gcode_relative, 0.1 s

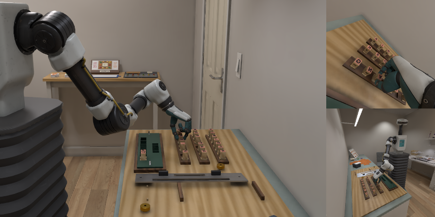R 457 -492 52, -10 -2 -99, 23 -97 0, 7, tips 15 31 124, 16 61 125, 7 43 74, -10 40 66, -22 40 59. Base. Camera -928 -672 546, 95 18 -26, 18 -98 1

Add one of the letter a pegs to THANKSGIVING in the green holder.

G91 G1 X0.0 Y0.0 Z0.0 A0.0 B0.0 C0.0 S0.0
M100 (thumb) 0.5 3.0 -0.8
M100 (index) 0.5 -2.1 -1.1
M100 (little) 0.0 0.0 -1.0
